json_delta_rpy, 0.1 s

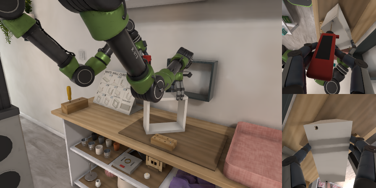R 710 -182 1006, 0 -1 -100, -72 -70 1, 93, tips 0 -54 145, 12 56 146, -12 56 146. L 615 -39 1167, -8 -47 -88, 99 2 -10, 35, tips 0 20 141, 12 -33 148, -12 -32 148. Base. Camera -209 -552 1314, 79 53 -30, 56 -83 1

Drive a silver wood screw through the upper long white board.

{"right": {"grip": 0.62}, "left": {"position": {"x": 0.1, "y": 0.1, "z": -1.2}, "grip": 0.16}}
